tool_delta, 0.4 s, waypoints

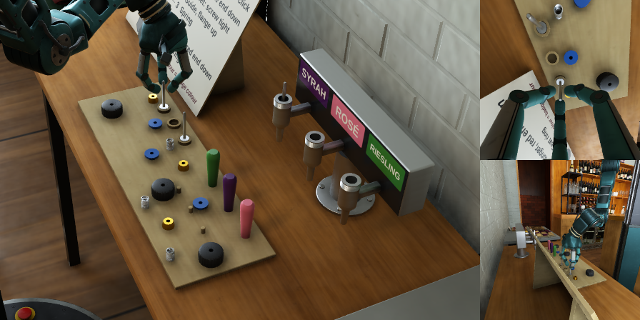R -112 936 1292, 0 100 0, -93 0 37, 18, tips 0 -17 152, 15 9 152, -15 9 152. Base. Camera 1010, 3 66 75, 100 -4 0

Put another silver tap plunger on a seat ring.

R500500500500500500491t500504500i497498500m504498500 B500500500
